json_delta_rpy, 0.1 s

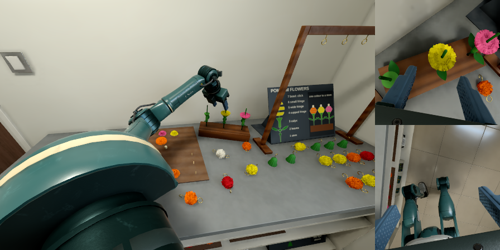R 388 -151 374, 0 0 -100, 0 -100 0, 110. L 593 509 199, 58 8 -81, 16 -99 1, 58. Base. Head 55 32. Camera 81 73 497, 49 69 -54, 82 -58 0

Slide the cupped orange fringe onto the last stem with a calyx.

{"left": {"position": {"x": -22.4, "y": 7.3, "z": 1.4}, "rotation": {"roll": -0.1, "pitch": 0.0, "yaw": 2.3}}}
